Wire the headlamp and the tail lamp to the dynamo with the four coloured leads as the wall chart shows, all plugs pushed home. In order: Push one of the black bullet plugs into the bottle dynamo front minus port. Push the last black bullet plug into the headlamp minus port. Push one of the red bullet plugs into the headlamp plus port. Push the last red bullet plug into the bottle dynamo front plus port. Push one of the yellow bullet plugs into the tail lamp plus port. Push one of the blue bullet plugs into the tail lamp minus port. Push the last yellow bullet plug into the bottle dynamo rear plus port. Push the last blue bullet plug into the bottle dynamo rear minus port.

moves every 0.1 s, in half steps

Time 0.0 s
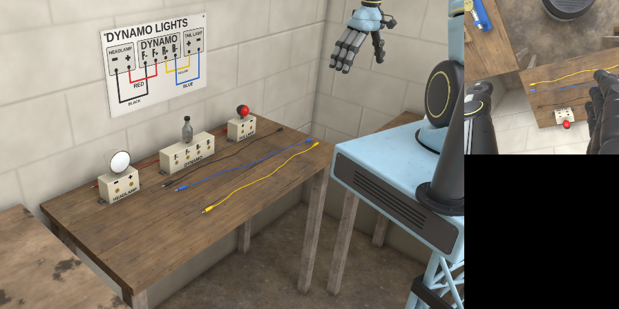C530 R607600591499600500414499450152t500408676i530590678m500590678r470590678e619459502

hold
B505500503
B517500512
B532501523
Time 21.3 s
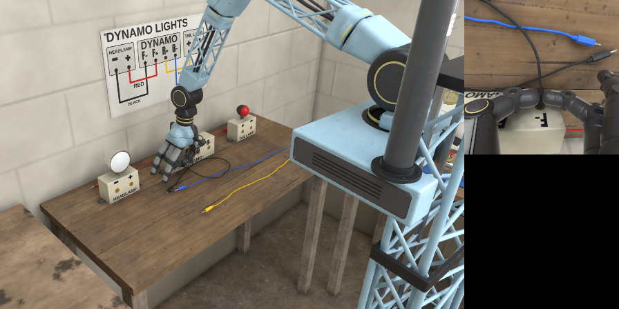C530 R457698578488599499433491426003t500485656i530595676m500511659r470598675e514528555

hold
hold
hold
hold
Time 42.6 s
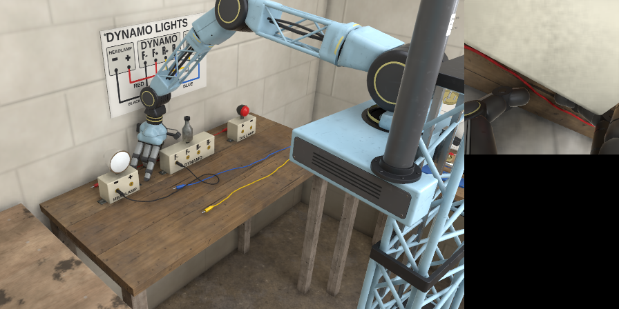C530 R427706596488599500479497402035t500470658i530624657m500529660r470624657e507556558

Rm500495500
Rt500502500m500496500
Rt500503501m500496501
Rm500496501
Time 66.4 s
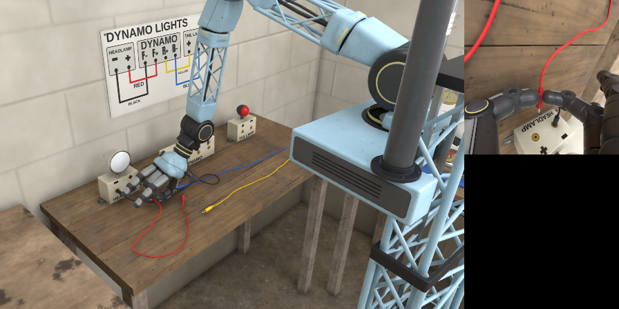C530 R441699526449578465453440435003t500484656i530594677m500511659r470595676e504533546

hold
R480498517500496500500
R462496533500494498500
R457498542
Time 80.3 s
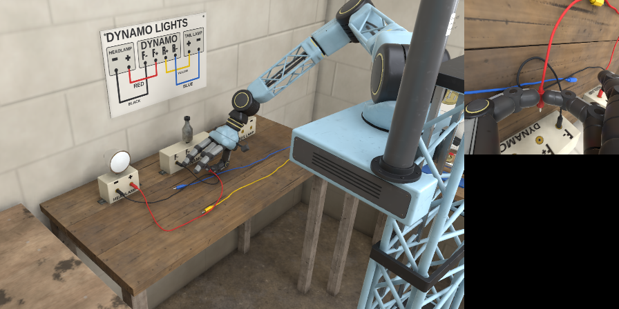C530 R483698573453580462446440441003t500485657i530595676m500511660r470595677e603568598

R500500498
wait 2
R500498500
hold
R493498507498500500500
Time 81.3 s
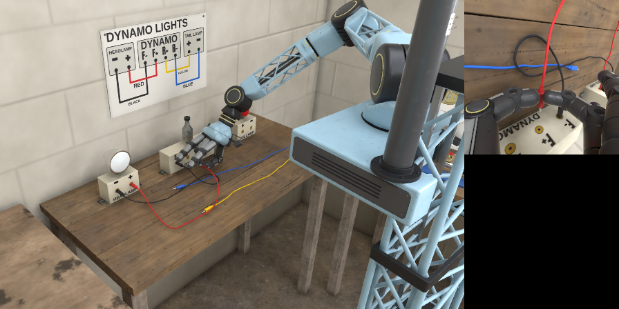C530 R477697579454579460446440441003t500485657i530595676m500511660r470595677e598572598

R466500533
R471500524
R478498519
R486498514
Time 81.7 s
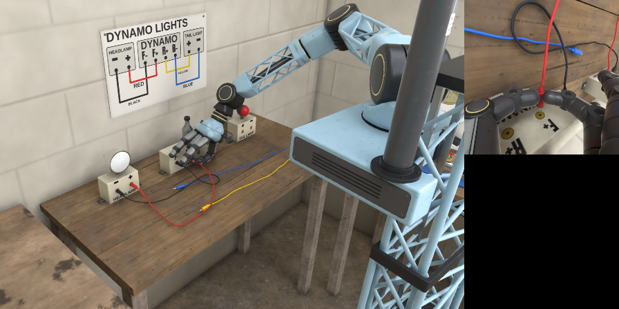C530 R469697586454579460446439441003t500485657i530595676m500511660r470595677e593575598

R491500509
R491500509
R487500512
R486500514
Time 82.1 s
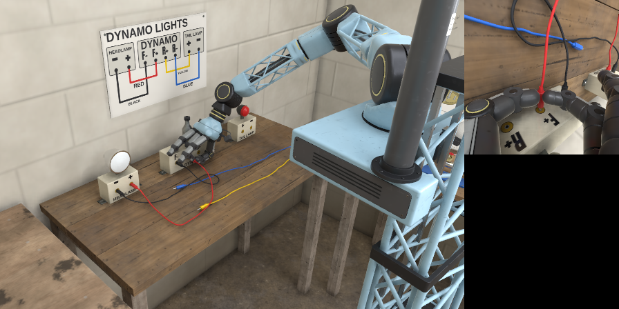C530 R467697588454579460446439441002t500485657i530595676m500511660r470596676e592576598

R484500514
R482500517
R480500519
R482500519
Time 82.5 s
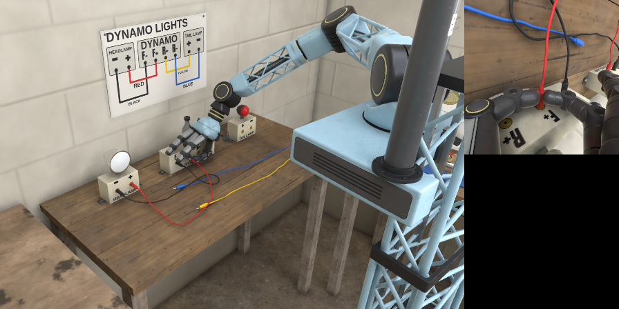C530 R466697589453579461447439441002t500485657i530595676m500511660r470596676e591576598

R484500518
R486500516
R491500511
R495500507
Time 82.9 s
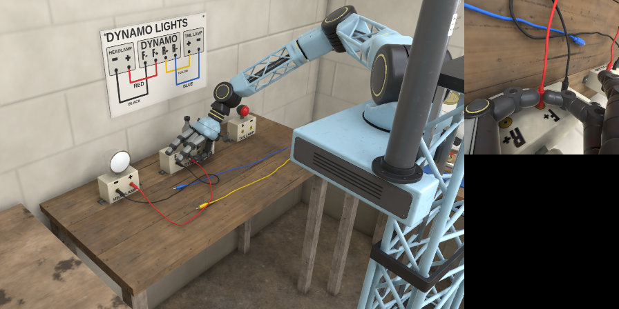C530 R466697589452579462447439441002t500485657i530595676m500511660r470596676e591576598

hold
hold
R495500507t500511494m500481489r500499500
R497500506t500502499m500496498r500499500
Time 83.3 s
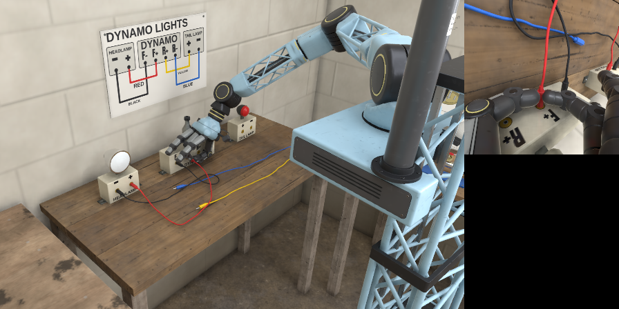C530 R466697589453579462447440441003t500485657i530595676m500511660r470595676e591576598

Rt500499500m500500501r500501500
R499500504m500501500r500501500
R499500504t500499500
R503496506t500499500m500501500r500499500
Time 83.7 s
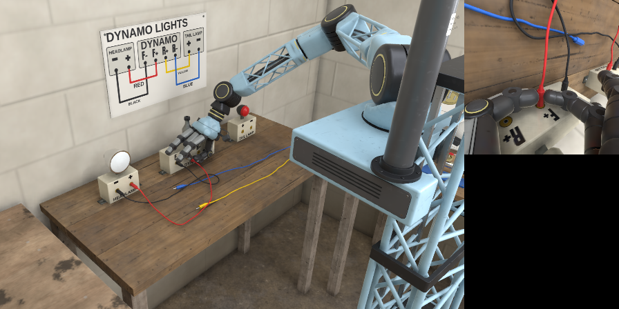C530 R466697589453580462447440441006t500484657i530595676m500513660r470596676e591575598

R515482508t500495500m500504500
R534466514497502496500t500491500i500513493m500509499r500513493
R565454522501510494500i500517491m500510500r500519489
R591452530505522491500t500495501i500517490m500507500r500520487
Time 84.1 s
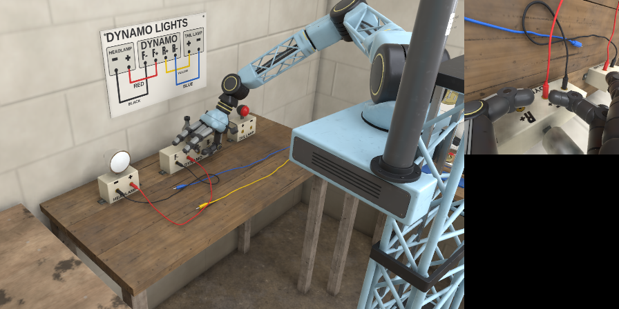C530 R473691592454581464443441442019t500477657i530605671m500520660r470606671e597567598

R604462537507532491500i500516489r500516489
R604474537509536489500i500513490r500512491
R606482538508538485500i500510492
R609486542508538485500r500503497
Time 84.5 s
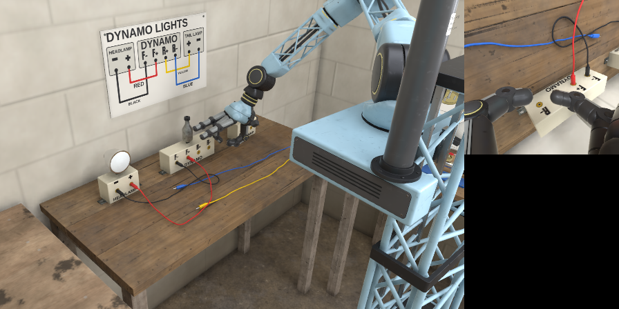C530 R499684601454587484423451459025t500475658i530623659m500523660r470623658e607543595

R613490543508540485500
R613492543508540483500
R611494544508540481500i500501499r500504496
R609498544506540481500
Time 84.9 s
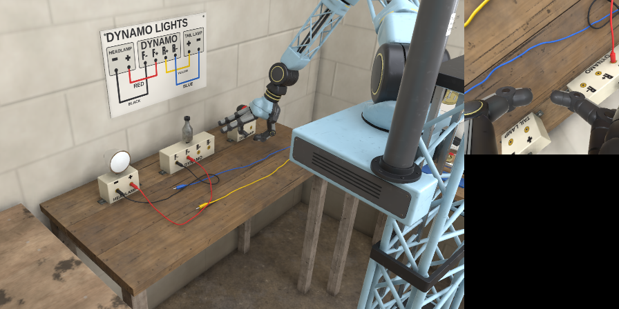C530 R523683611462593501409463483025t500475658i530624657m500523660r470621660e605522588

R611500544504538481500
R613500543501538480500
R611502542501540480500
R609504542501540480500
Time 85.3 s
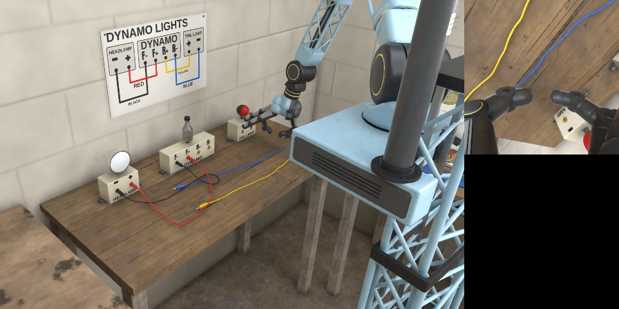C530 R548684621476596511404475511025t500475658i530625657m500523660r470622660e599511583

R611508542499540480500
R611510544497540480500
R611516544495540480500
R607520542493538481500
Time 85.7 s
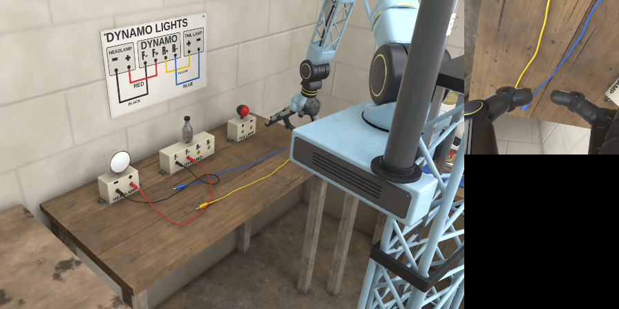C530 R573686630493599513409488541025t500475658i530625657m500523660r470622659e594510582

R600530537493536481500
R589540532494532485500
R557544521496520488500
R528536510499508494500
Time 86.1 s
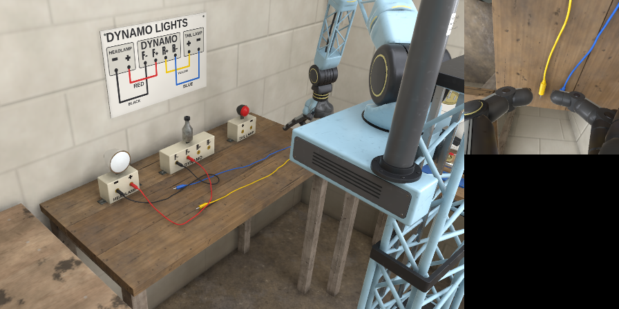C530 R589694636504599509419497558025t500475658i530625657m500523660r470622659e593518586

R506522503499502496500
hold
hold
R498500498
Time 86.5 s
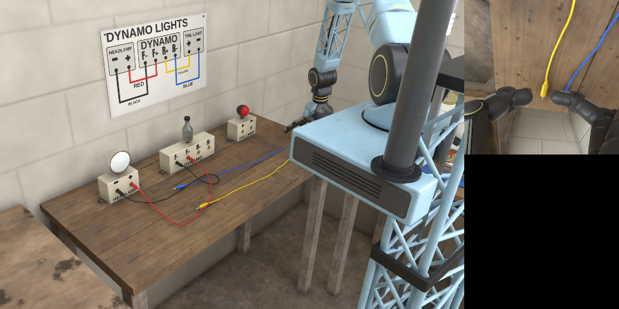C530 R590696636505599509419499558025t500475658i530625657m500523660r470622659e591520587

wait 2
R498500500
hold
R498500500
hold
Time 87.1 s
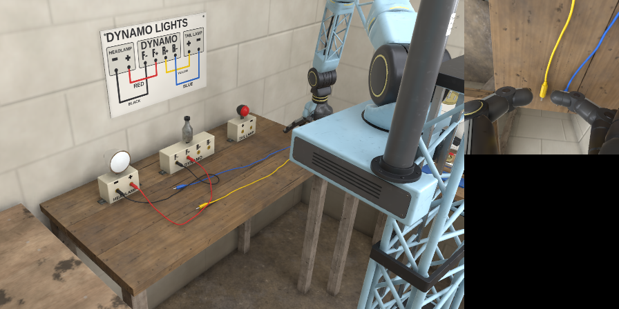C530 R589696636505599509419499558025t500475658i530625657m500523660r470622659e590520587

hold
R503504508500488500500t500499500m500501500
R504508514500476500500t500498500m500502500
R506520517500458500500
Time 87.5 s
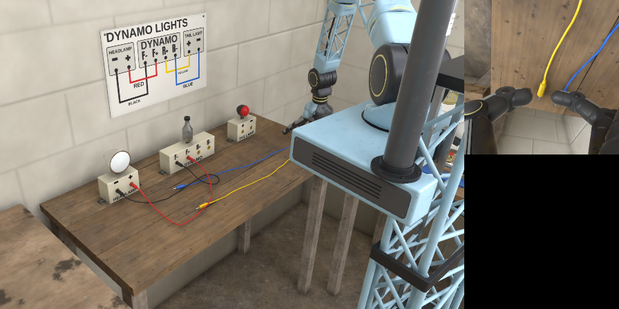C530 R590698638504599510412499548027t500474658i530625657m500524660r470622659e593522588

R508532517500448502500
R505540509500458502500t500499500
R503538506500476500500
R498530500500490500500
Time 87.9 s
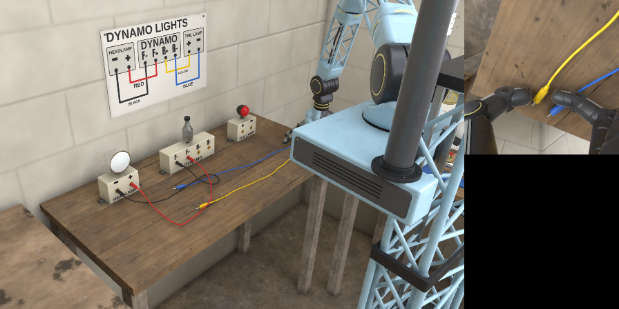C530 R590706640501600510403499522028t500473658i530625657m500525660r470622659e601529591

R498516500
R500506498
hold
R500504498
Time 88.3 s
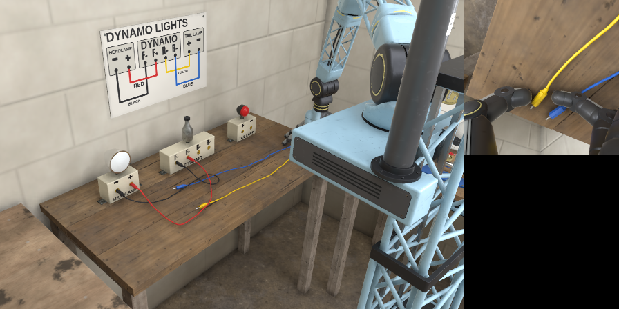C530 R590707641501599510403498522028t500473657i530625657m500525660r470622659e601531591

Rt500499501
Rt500501501m500499501r500503497
R502504498t500504501m500496501
R504504497
Rt500504500m500495500
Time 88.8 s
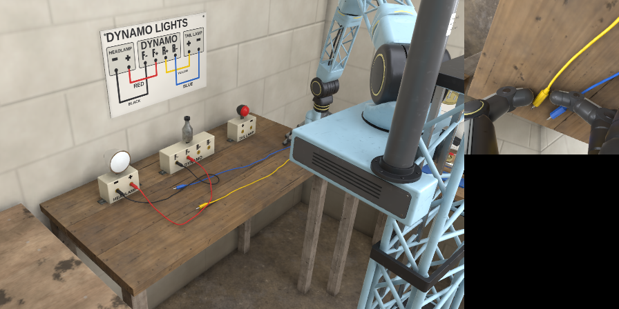C530 R591707640501599510403498522022t500476658i530625657m500522660r470621660e601531591

Rt500503500m500495500
Rm500495500
Rt500502501m500496501
Rt500503501m500496501
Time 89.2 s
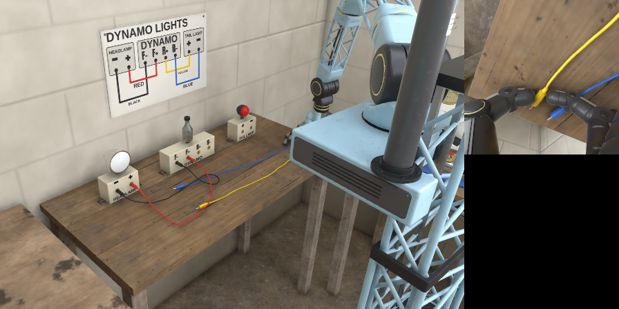C530 R591707640501599510403498522015t500479657i530625657m500517659r470621660e601531591

Rt500503501m500496501
Rt500504500m500495500
Rt500504500m500495500
Rt500502499i500499501m500495498r500503497
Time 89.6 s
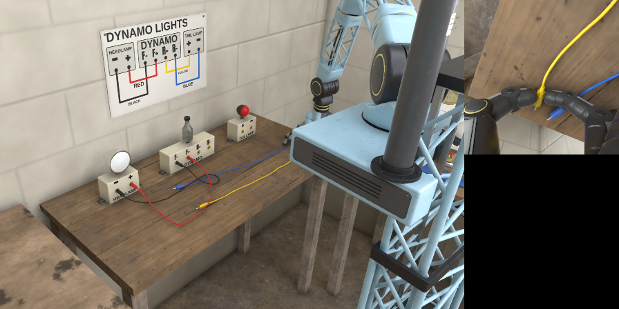C530 R591707640501599510403498522007t500482657i530625657m500513660r470621660e601531591

Rt500508495i500494505m500485491r500499500
R500498500t500514491i500493506m500476483r500496503
R500490500t500516490i500492506m500475481r500494505
R500484500t500518490i500492506m500474483r500495504
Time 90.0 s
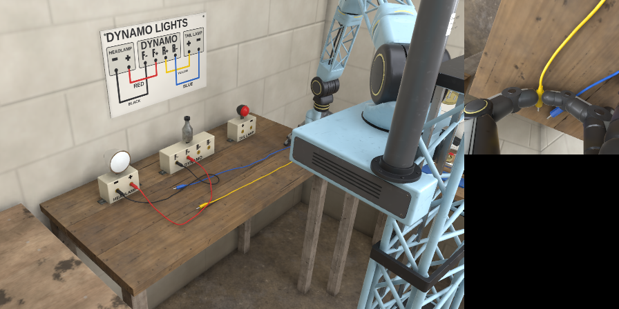C530 R591705640500599510403498522003t500483656i530618663m500510658r470613667e601530591

R500484498i500492506r500496503
R500486500i500492505m500474482r500496502
R500488500i500492505m500473481r500497502
Ri500492505r500498501
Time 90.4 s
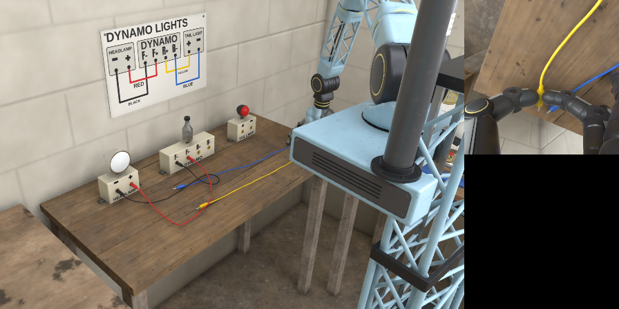C530 R591703640500599510403498522003t500484657i530608669m500510659r470609669e602527590

Ri500492505r500495503
Ri500492505r500495503
Ri500491504r500495503
Rt500518489i500492504m500471480r500496502
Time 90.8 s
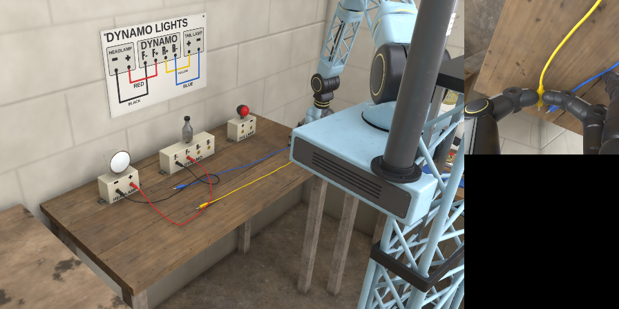C530 R590703640500599510403498522003t500484657i530600674m500510659r470604673e602527590

hold
R502500500
R504500499t500519488m500471479r500497501
hold
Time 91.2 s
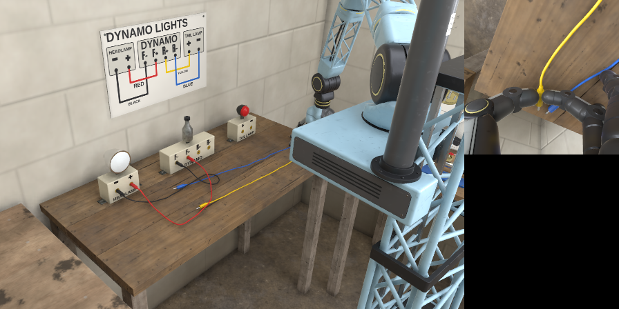C530 R591702640500599510403498523002t500484658i530598675m500510660r470600674e602527590

Rr500497501
Rr500496502
hold
hold
